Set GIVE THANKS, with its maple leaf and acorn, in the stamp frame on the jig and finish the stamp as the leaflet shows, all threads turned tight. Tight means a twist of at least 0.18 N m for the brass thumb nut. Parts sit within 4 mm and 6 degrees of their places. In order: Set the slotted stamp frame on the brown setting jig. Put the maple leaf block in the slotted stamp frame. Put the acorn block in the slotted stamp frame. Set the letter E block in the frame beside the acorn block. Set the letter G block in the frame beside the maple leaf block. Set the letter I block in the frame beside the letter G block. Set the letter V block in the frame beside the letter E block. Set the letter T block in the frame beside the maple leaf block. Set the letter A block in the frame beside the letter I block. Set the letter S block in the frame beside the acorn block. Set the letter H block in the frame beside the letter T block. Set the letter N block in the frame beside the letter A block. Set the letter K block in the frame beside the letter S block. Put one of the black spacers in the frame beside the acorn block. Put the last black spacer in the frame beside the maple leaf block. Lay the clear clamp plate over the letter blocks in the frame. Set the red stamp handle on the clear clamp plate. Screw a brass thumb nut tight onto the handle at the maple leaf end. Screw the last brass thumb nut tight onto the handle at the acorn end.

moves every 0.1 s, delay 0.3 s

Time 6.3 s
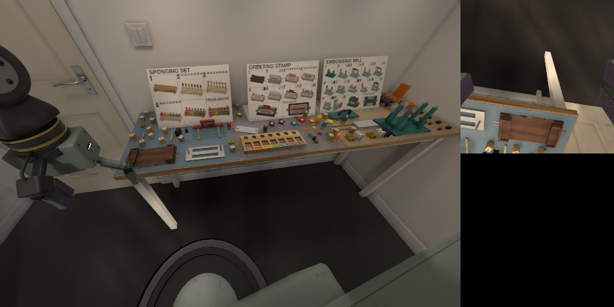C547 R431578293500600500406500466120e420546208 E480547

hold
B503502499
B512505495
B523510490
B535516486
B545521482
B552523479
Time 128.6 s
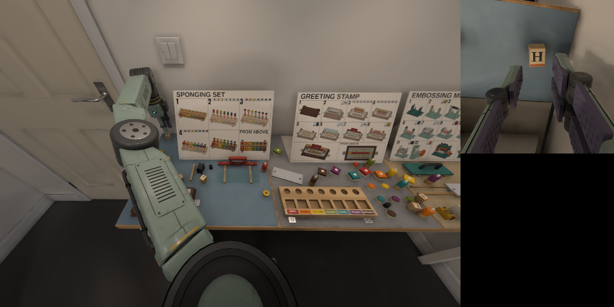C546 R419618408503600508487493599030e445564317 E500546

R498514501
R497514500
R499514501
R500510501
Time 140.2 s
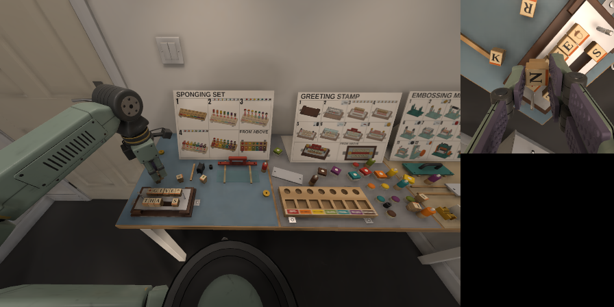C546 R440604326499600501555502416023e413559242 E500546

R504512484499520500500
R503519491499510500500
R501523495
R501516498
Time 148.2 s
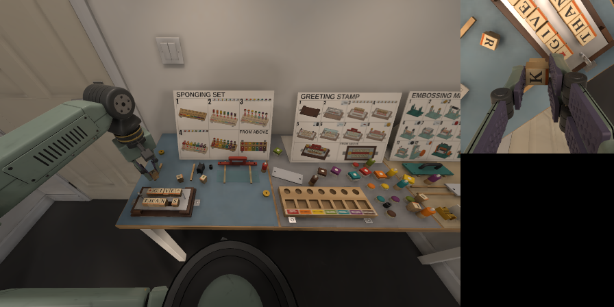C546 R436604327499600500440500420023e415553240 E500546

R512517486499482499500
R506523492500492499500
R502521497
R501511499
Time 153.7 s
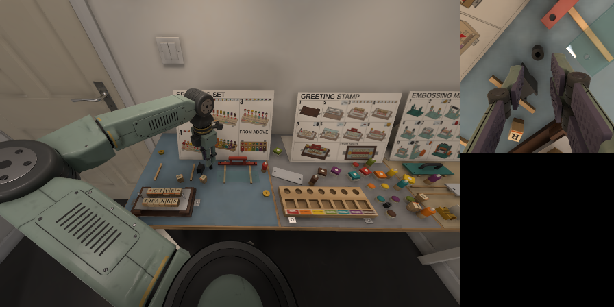C546 R477619356500600500570500429027e423552284 E500546

R502514501
R501513500
R500508500
hold
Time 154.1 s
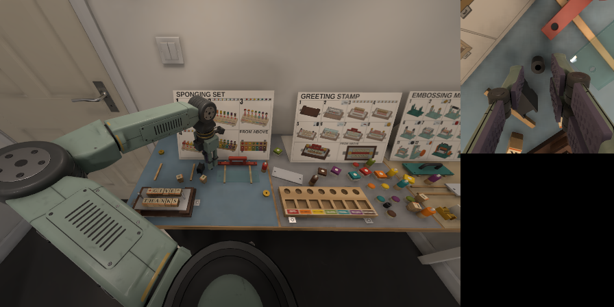C546 R478626358500600500570500429027e423555286 E500546

hold
R500500500500500500481
hold
hold
hold
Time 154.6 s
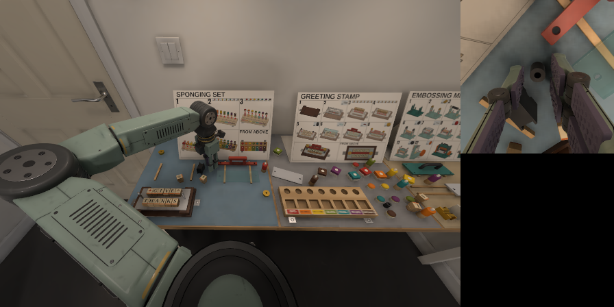C546 R478630358500600500570500429027e423557287 E500546

hold
hold
hold
hold
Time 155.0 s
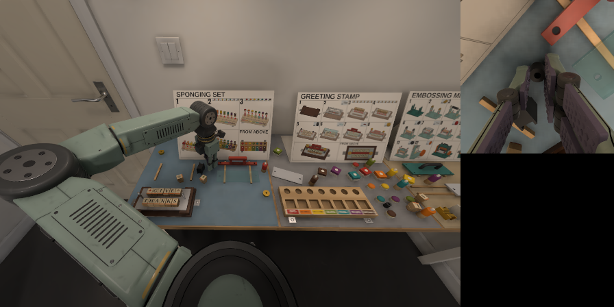C546 R478630358500600500570500429014e423557287 E500546

R500497500500500500495
R500486500
R500473500
R499461498
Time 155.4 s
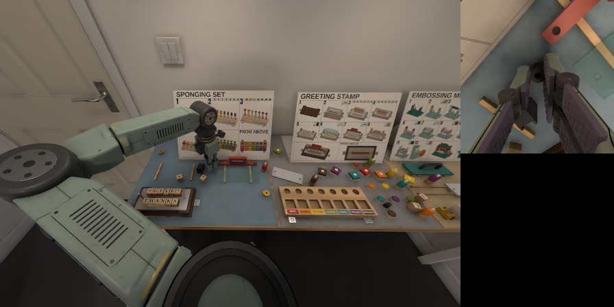C546 R478630358500600500570500429013e423557287 E500546

R497456494e499489491
R494462487499495500500e494499487
R490475479499488500500e492498480
R485487468499480500500
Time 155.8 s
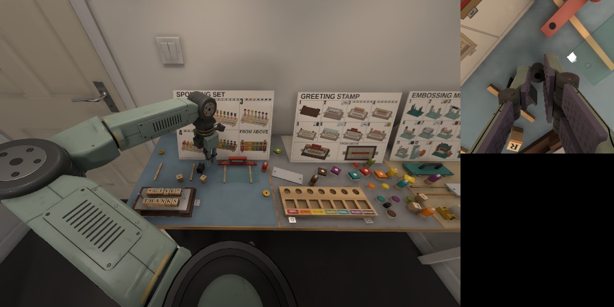C546 R478619357500600500570500429013e423552285 E500546

R479494456500474500500
R476498449500471500500
R475500446499471499500e485510440
R476501449499472499500e488516443
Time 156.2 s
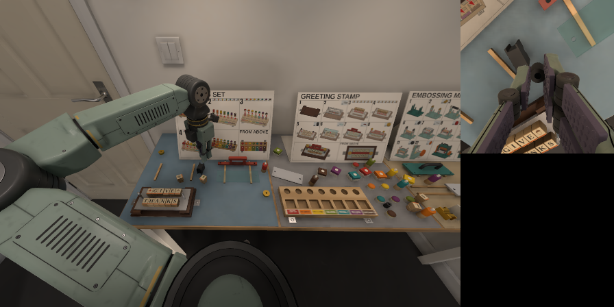C546 R474607348500600500581500441013e420549276 E500546

R478502454499475500500e495510446
R484506466498481500500
R491509480498489500500
R495508491499495500500
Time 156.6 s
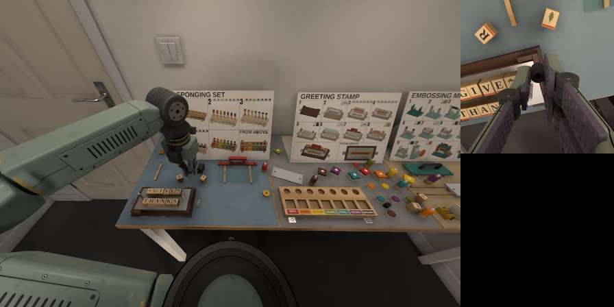C546 R464607327500600501598500479013e415552250 E500546

R498503497500498500500
hold
hold
hold
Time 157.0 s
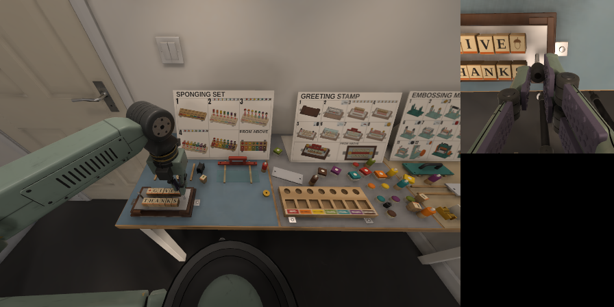C546 R459609317500600500600500498013e415552238 E500546

R500503500
R499505500
R499505500
R500505500
R500505500
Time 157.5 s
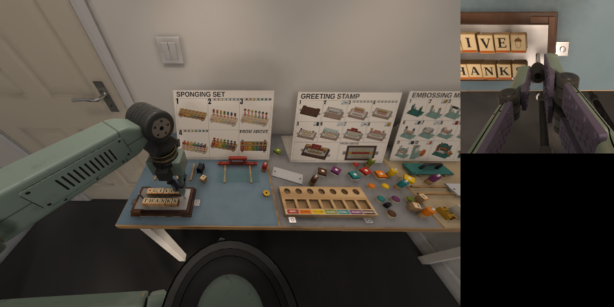C546 R459610316500600500600500499013e415553238 E500546

R500506500
R500506500
R500506500
R500505500
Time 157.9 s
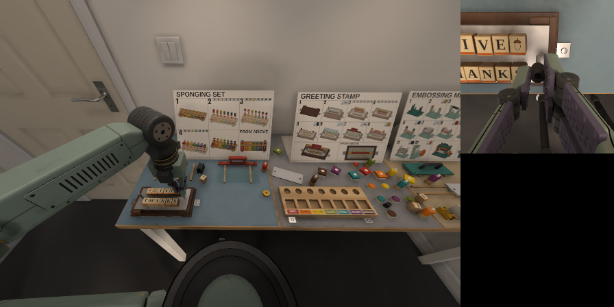C546 R459612317500600500600500499013e415554238 E500546

R500505500
R500506500
R500508500
R500501501
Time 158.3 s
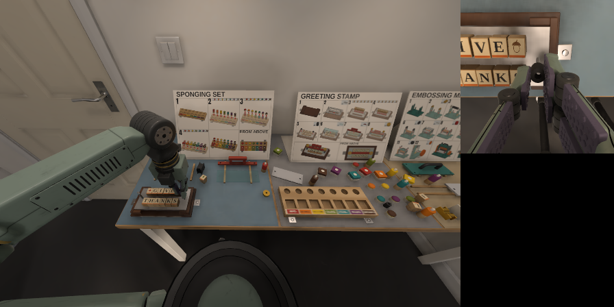C546 R459614317500600500600500499013e414555238 E500546

hold
R500501500
hold
R500499500
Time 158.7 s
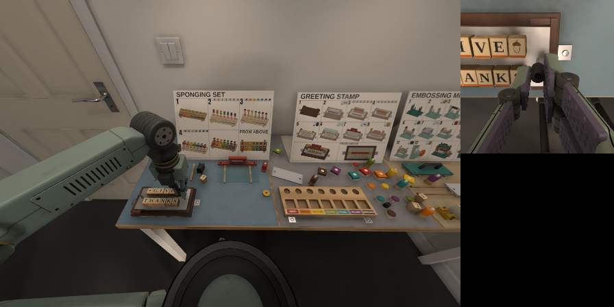C546 R459614317500600500600500499013e414555238 E500546

hold
hold
R500501500
R500504500
R500505500
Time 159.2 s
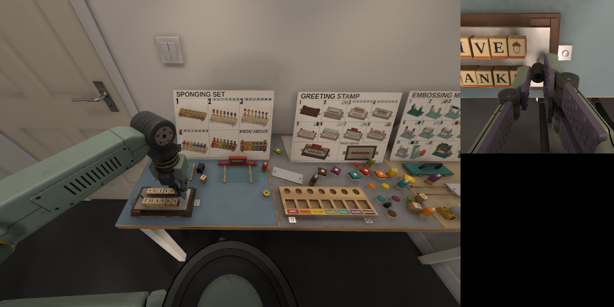C546 R459614317500600500600500499013e414555238 E500546

R500506500
R500505500
R500505500
R500505500
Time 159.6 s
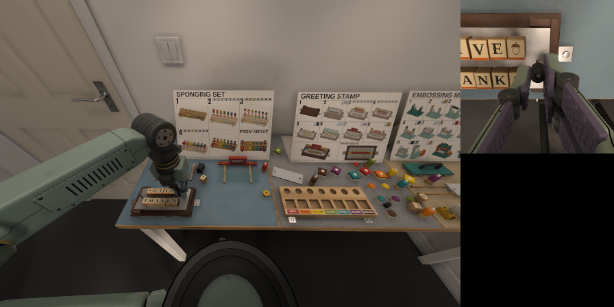C546 R459616317500600500600500499013e414555238 E500546

R500505499
R500505499
R500505500
R500504500
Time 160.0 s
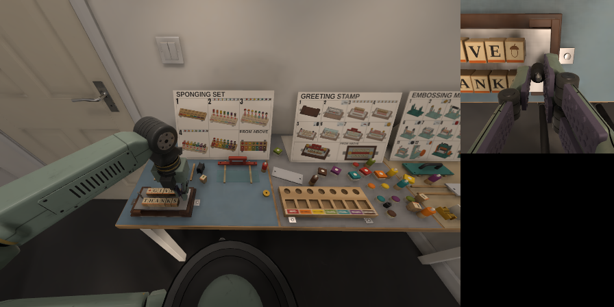C546 R459618317500600500600500499013e414556238 E500546

hold
hold
R500500500500500500510
R500500500500500500508
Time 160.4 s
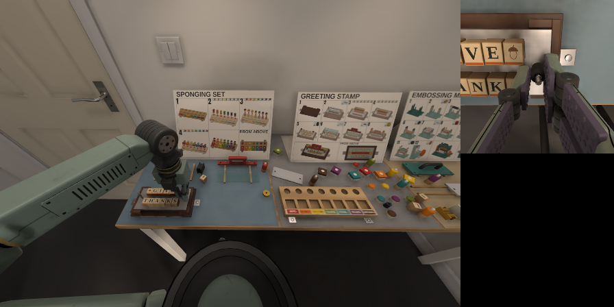C546 R459620316500600500600500499013e414557238 E500546

hold
hold
hold
hold
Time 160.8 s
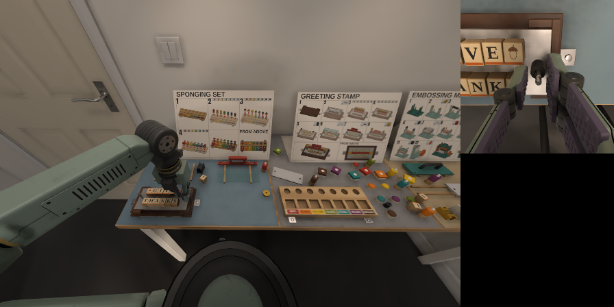C546 R459620316500600500600500499021e414557238 E500546

R500486500
R503473500500500500507
R515473499500499500500
R530483499500498500500
R547492499500496500500
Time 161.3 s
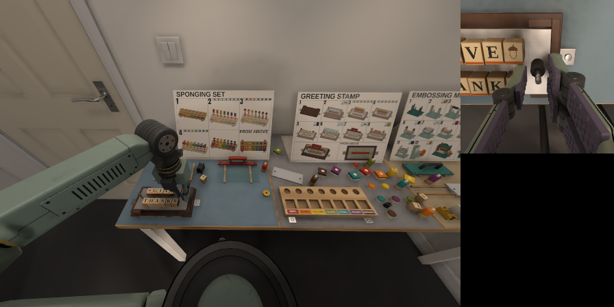C546 R459618316500600500600500499021e414556238 E500546

R557498499500495500500e502494545
R563500498499495500500e502503559
R565501498499495499500e507504566
R564500498500495499500e516497567
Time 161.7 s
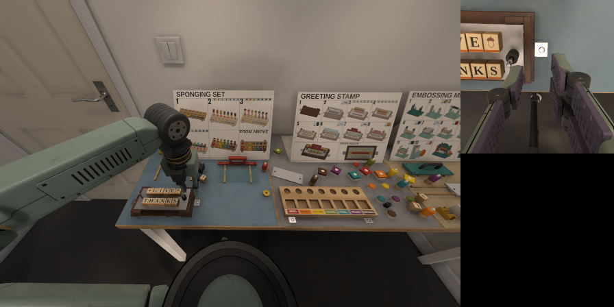C546 R471610316500600501600500502028e416549244 E500546

R564500498500495499500e523500571
R565500498500495499500e531506576
R565501498500494499500e540502572
R565500498500494499500e548501568
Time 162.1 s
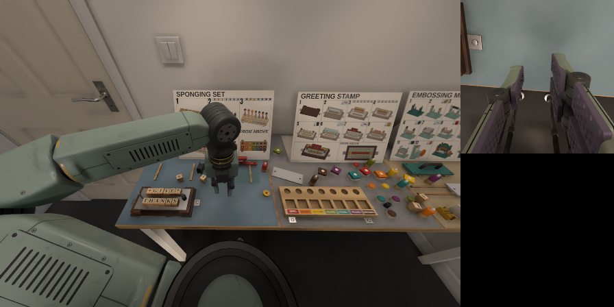C546 R497610316499600500600501509028e419548271 E500546

R564500498500495499500e554506564
R563500499500495499500e558506556
R564501499500495499500e563500547
R565500499500495499500e566507542
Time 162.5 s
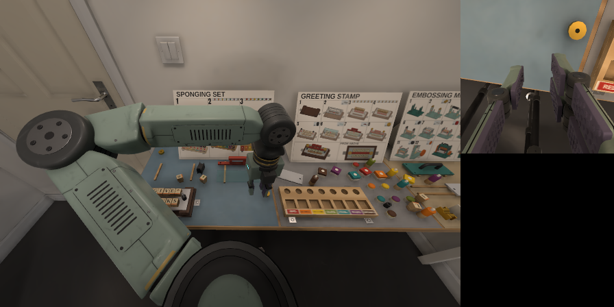C546 R525610315499600500598501517028e436548302 E500546

R565500499500495499500e567504533
R565501498500494499500e567498523
R565500499501494499500e566493515
R566499499501495499500e567508515
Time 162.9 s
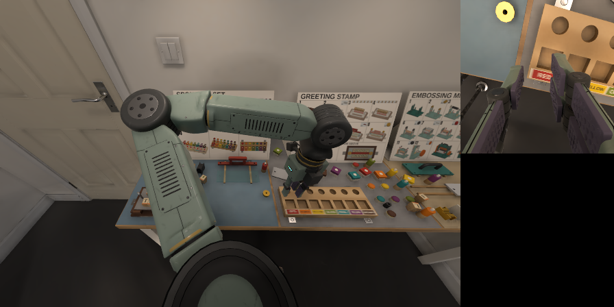C546 R552610314499600500597501525028e462550324 E500546

R565500499500495499500e566514511
R565502499500495499500e564510504
R563501500501495499500e561503496
R564500499501495499500e560502491
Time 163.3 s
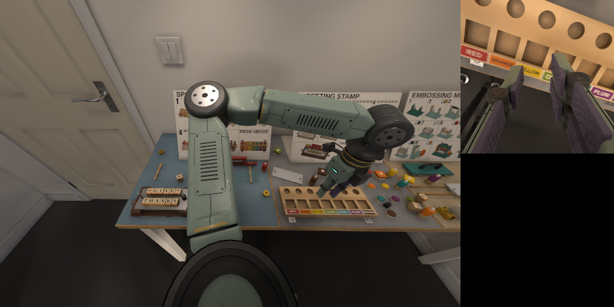C546 R579610314499600500595501532028e491550332 E500546

R564500500501494499500e560503487
R565500500501494499500
R563501500501495499500
R559506500501495498500
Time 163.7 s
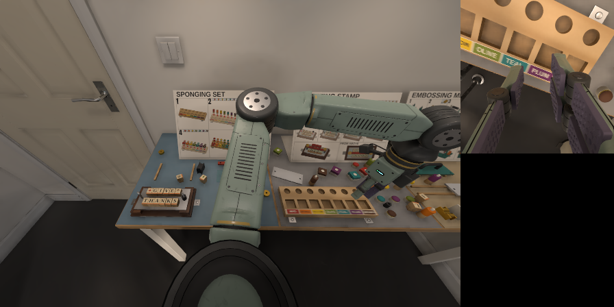C546 R607610313499600499592501539028e519553332 E500546

R552511500501495498500
R535520501
R514525503
R503518504
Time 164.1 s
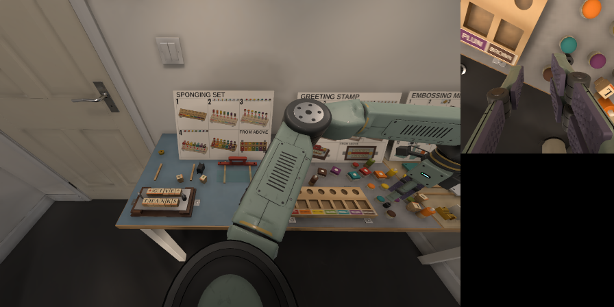C546 R633611312499600499589501546028e544556323 E500546

hold
R500500501
R500500501500500500500
R500500501
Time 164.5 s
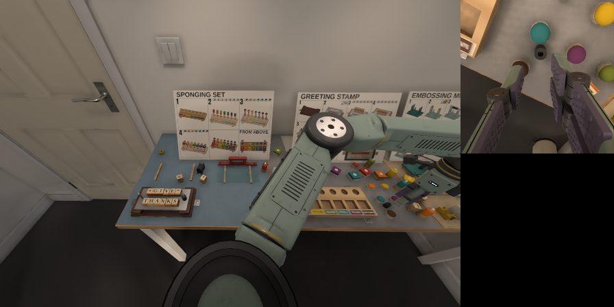C546 R642619312500600500587500549028e553561318 E500546

hold
R500501500500502500500
R499506502500510500500
R499513504500519500500
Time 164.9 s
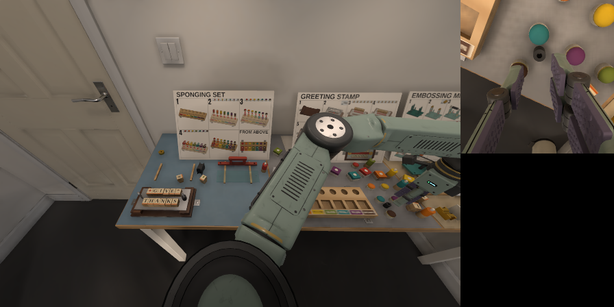C546 R643619312500600500587500549028e553561319 E500546

R499517505500520500500
R499517504500516500500
R499516502500509500500
R500515501
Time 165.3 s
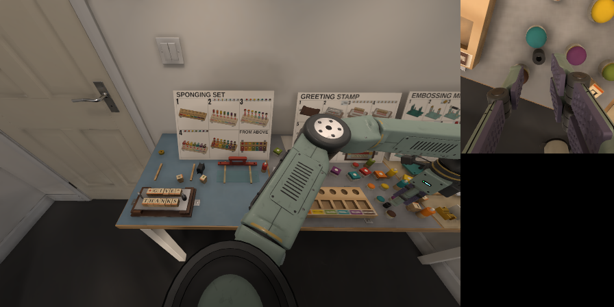C546 R642622313500600500593500536028e552562319 E500546

R500510500
R500503500
hold
hold
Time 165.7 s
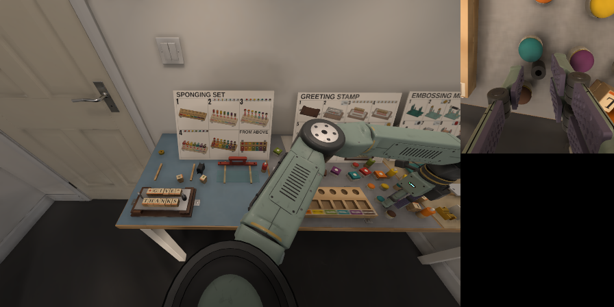C546 R642629314500600500598500521028e552566320 E500546

R500500500500500500480
hold
hold
hold
hold
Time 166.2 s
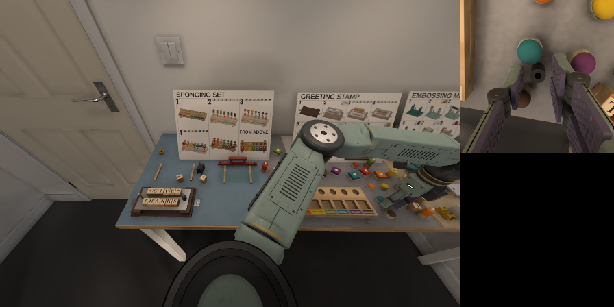C546 R642630314500600500598500521028e552567320 E500546

hold
hold
R500500500500500500494
R500492500
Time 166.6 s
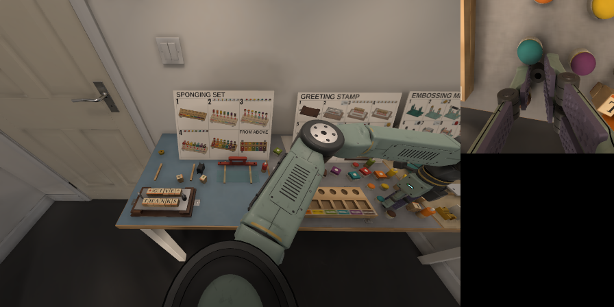C546 R642630314500600500598500521013e552567320 E500546

R500479500
R498464500
R493451500
R478453501500501500500
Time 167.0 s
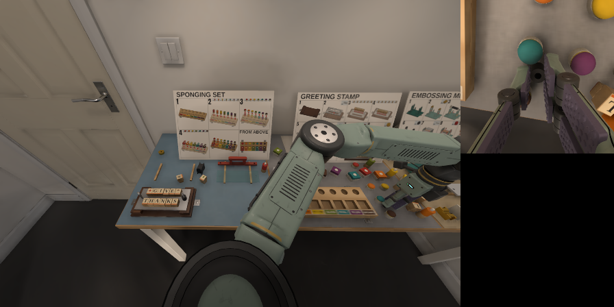C546 R642629314500600500598500521013e552566320 E500546

R458468501
R443486502500502501500
R437495502499502501500e442494524
R435499501499502501500e440498521
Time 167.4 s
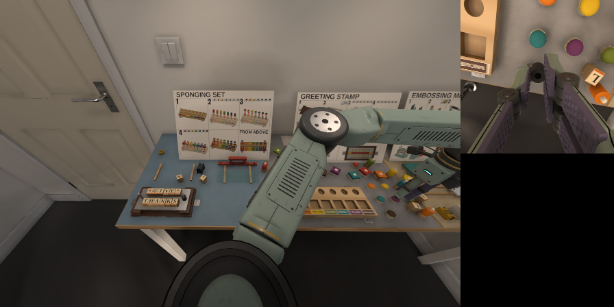C546 R638611314500600500598500521013e548557321 E500546

R436501501499502501500
R437501501499502501500
R435501501499502501500
R436501501
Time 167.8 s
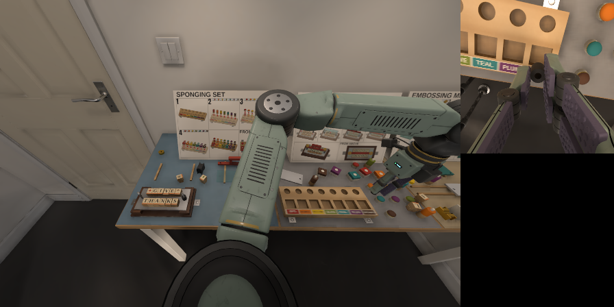C546 R613607315501600501598499518013e523553330 E500546

R434501501499502502500e437505499
R436501501e438509495
R436501501499502501500
R436501501499502501500
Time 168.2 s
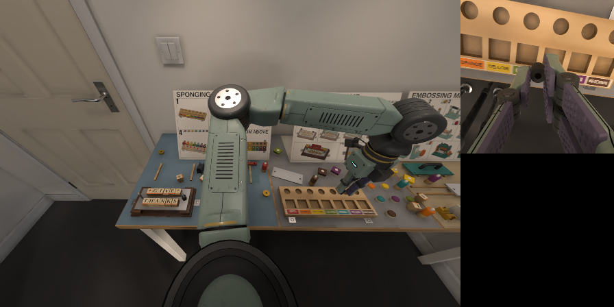C546 R586607315501600501599499516013e497551333 E500546

R436500501499502501500
R436500501499502501500e437517474
R435501501500502501500
R436501501500502501500e438507456
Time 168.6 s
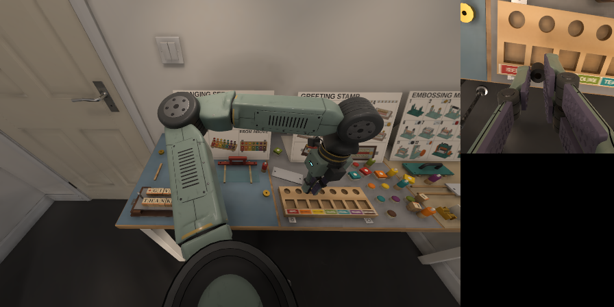C546 R558607315501600500599499513013e469555328 E500546

R436501501499502501500e440503447
R436500501499502501500e443500438
R435500502500502501500e450501433
R435500502500502501500e457497427
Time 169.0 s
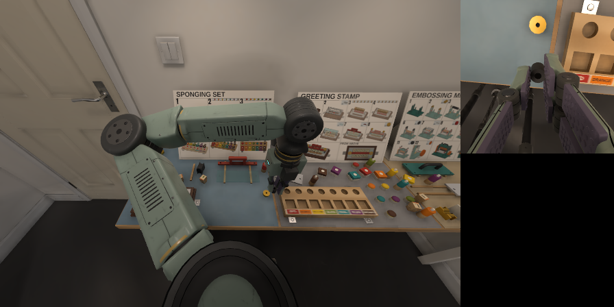C546 R532607316501600501600499510013e442560313 E500546

R436500501e466503429
R436501501500502501500e474501428
R435501501500502501500e482497428
R436500501500502501500e490496434
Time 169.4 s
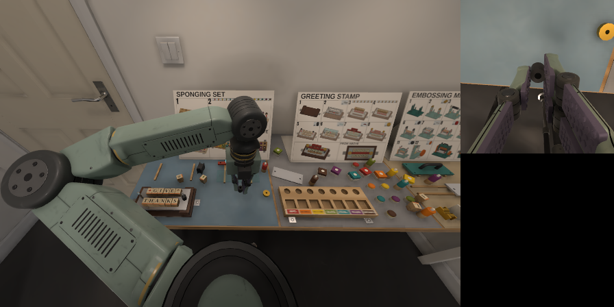C546 R505607316500600500600500507013e421561285 E500546

R434500502500502501500e495498440
R435500502500502501500e499497447
R436500501500502501500e501501457
R436500501500502501500e505493463
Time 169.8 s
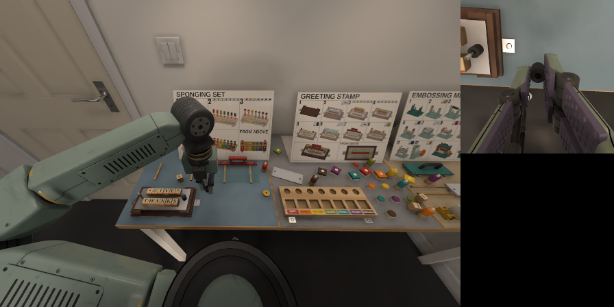C546 R478607316500600500600500504013e412561256 E500546

R437500502500502500500e505494470
R438500502
R441501501500502501500
R450504501e503495489
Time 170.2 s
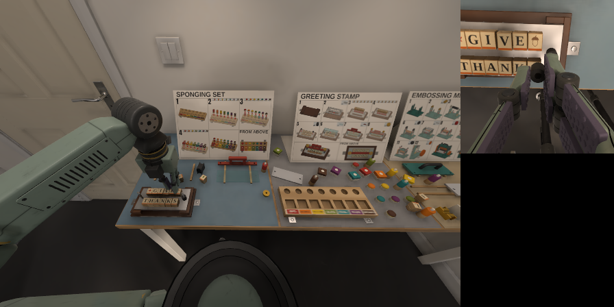C546 R450607317500600499600500501013e413560236 E500546

R465508501e504490492
R482508501e502495496
R493505501
hold
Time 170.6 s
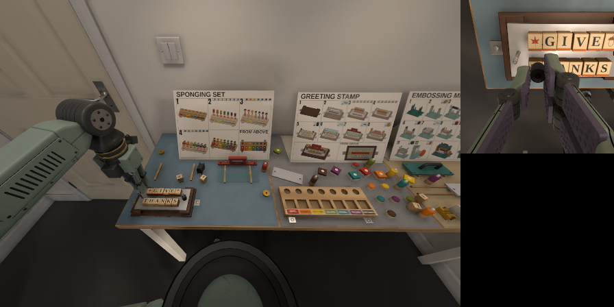C546 R426607317501600499600499499013e414561229 E500546

hold
hold
hold
R500502500
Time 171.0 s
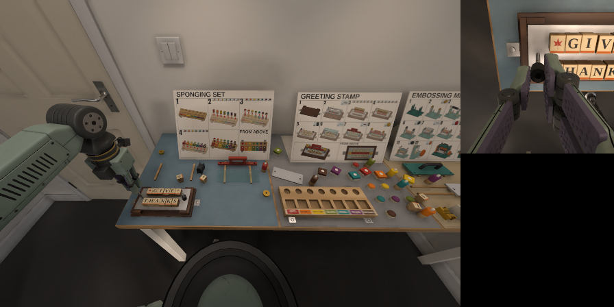C546 R421609317500600499600500499013e415559228 E500546

R499504500
R499505500
R500505500
R500506500
R500506500
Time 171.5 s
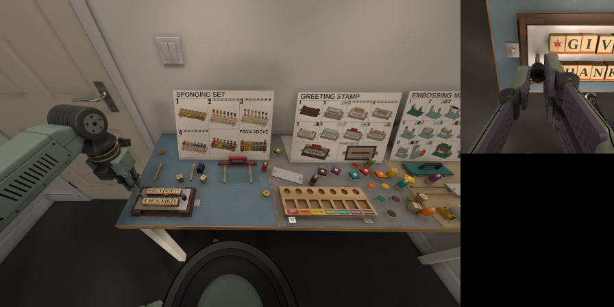C546 R421610317500600499600500499013e415560228 E500546

R500505500
R500505500
R500505500
R500505500
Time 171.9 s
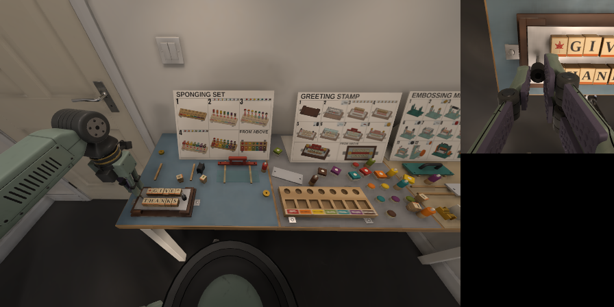C546 R421613317500600499600500499013e414561228 E500546

R500505500
R500506500
R500506500
R500506500
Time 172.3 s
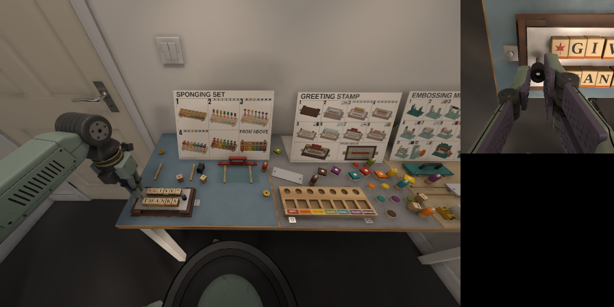C546 R421615317500600499600500499013e414562228 E500546

R500505500
R500505500
R500505500
R500506500
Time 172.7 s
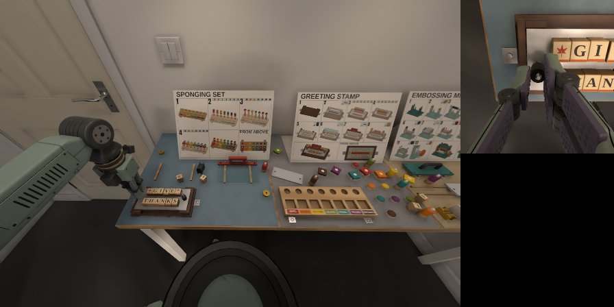C546 R421617317500600499600500499013e414563228 E500546

R500505500
R500502500
hold
hold
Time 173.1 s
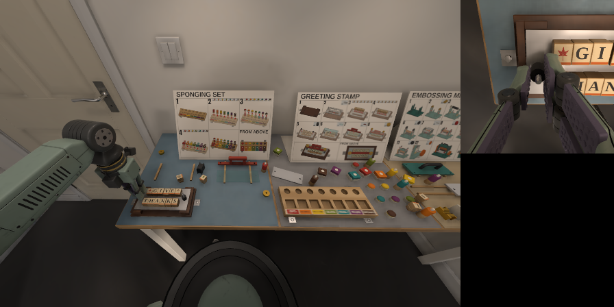C546 R421620317500600499600500499013e414564228 E500546

R500500500501500500510
R500500500500500500508
hold
hold
hold
